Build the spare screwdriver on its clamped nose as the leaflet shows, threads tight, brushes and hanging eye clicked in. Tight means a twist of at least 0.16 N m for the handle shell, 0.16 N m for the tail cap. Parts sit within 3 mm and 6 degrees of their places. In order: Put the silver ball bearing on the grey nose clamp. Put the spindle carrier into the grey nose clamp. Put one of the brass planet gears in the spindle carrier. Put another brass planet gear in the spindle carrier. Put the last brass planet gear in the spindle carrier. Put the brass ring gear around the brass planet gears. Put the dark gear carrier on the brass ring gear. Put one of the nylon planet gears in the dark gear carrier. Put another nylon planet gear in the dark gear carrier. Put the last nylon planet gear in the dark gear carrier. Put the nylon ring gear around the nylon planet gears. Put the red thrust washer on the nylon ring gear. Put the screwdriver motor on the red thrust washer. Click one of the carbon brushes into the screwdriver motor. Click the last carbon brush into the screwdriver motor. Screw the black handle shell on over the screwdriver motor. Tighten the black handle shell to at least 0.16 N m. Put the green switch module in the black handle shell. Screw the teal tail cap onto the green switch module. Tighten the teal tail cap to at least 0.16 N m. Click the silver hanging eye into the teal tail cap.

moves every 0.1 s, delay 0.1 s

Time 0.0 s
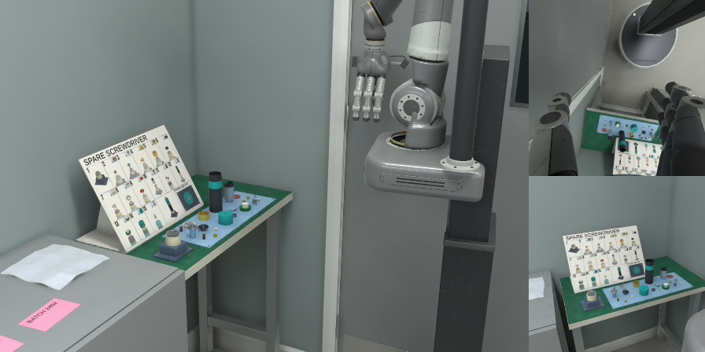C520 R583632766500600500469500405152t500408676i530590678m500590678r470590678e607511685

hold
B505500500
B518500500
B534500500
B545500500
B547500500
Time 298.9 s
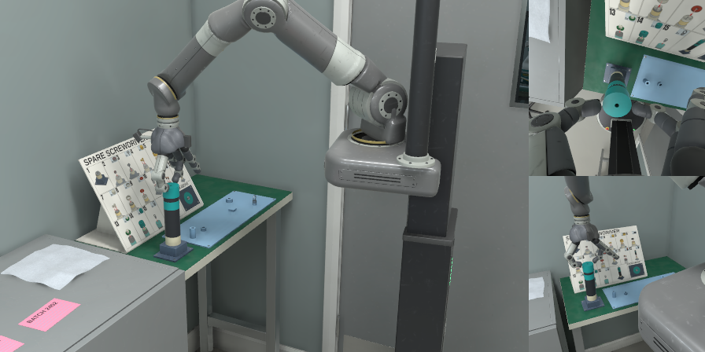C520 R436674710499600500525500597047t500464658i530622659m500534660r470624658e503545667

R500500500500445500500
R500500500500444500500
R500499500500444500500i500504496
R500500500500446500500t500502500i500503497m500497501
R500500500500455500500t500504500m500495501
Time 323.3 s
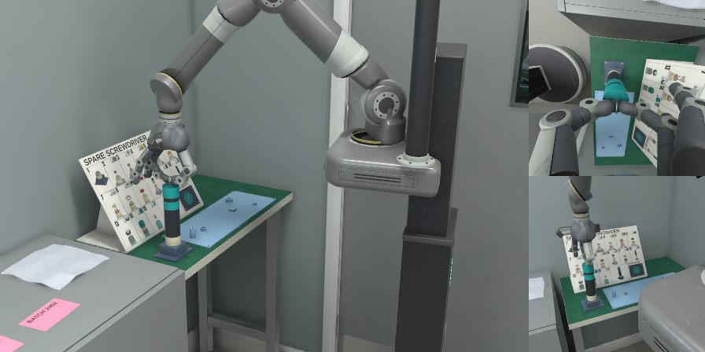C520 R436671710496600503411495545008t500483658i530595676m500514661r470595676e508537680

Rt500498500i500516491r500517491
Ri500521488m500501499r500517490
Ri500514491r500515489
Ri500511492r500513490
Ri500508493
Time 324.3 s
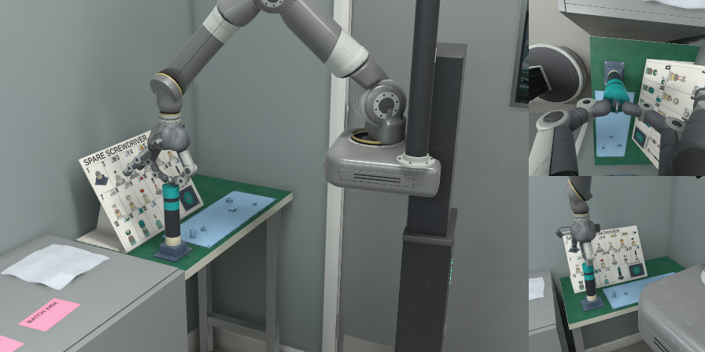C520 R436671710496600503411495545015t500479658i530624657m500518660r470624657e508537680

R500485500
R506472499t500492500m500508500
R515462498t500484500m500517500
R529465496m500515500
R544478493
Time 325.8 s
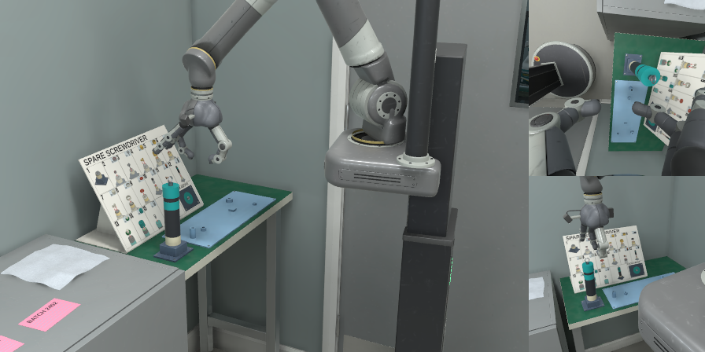C520 R458654707496600503411495545048t500463658i530625657m500534660r470625657e532520681

hold
hold
hold
hold
hold
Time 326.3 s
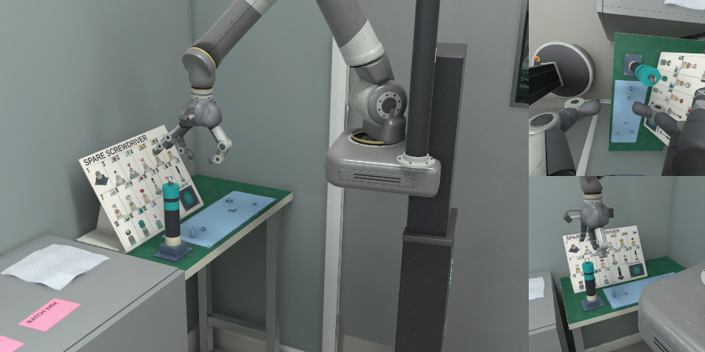C520 R458654707496600503411495545048t500463658i530625657m500534660r470625657e532520681

done
